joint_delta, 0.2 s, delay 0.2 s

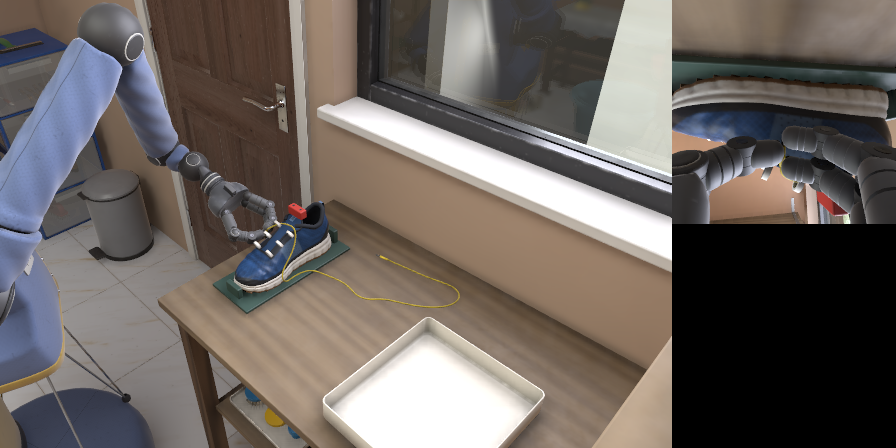R joints 139 -15 -139 118 -84 14 170, 691 -125 85, 43 -78 -45, 90 44 9, 0, tips 0 -12 158, 15 7 160, -15 9 160. Torso joints 397. Base. Camera 374 -1256 961, 33 74 -59, 91 -42 -2

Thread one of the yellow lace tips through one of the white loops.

R551536508523592529502500t500511493i500493496m500491495 B500500500
